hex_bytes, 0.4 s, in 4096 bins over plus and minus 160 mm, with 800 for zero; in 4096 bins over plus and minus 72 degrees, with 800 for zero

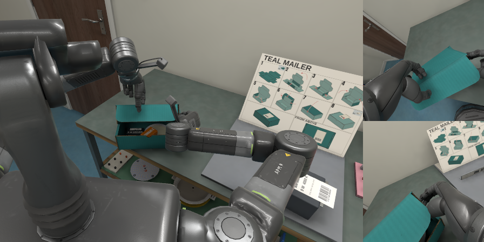R 8 525 640, -41 54 73, 88 1 48, 1, tips 15 37 125, 24 54 125, 6 52 125, -10 43 56, -22 42 51. L -136 455 622, 1 98 -19, 6 -19 -98, 40, tips 15 -20 124, 24 -74 125, 6 -75 126, -10 -40 66, -21 -39 59. Base. Camera 1441, 2 65 76, 100 -3 0

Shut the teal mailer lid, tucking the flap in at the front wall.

7EA8207D9800800800ED181677481880985180F80283980980080080080080080080080080080080080099780080080080080080080380F7F5800800800800800800800800800
